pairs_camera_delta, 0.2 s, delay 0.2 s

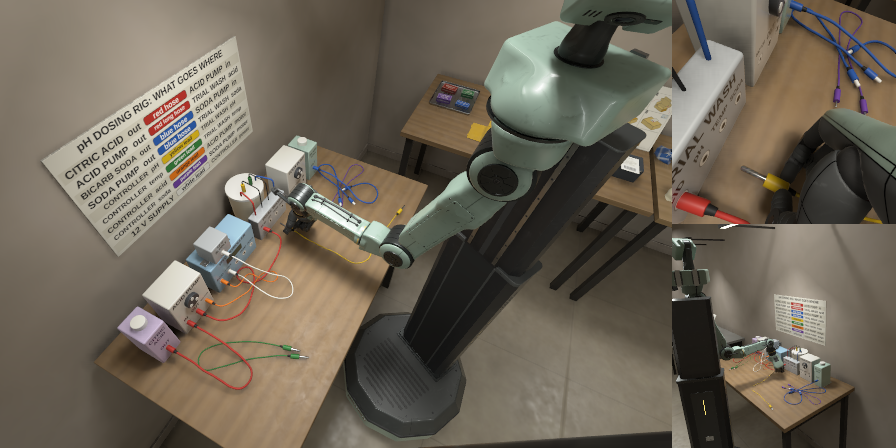R -166 27 1343, -46 70 54, 48 -32 82, 2, tips 23 40 128, 25 68 131, 8 54 76, -13 51 68. Base. Camera 1976, 3 -62 -78

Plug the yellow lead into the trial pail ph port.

position x=-24 y=-10 z=+9 rotation rx=-0.9 ry=-1.3 rz=-3.8 grip=-2 thumb thumb_x=+1 thumb_y=+5 thumb_z=-2 index index_x=+1 index_y=-5 index_z=-2 middle middle_x=+0 middle_y=+0 middle_z=+1 ring ring_x=+0 ring_y=+0 ring_z=+0 | base forward=+0 left=+0 turn_left=+0.0
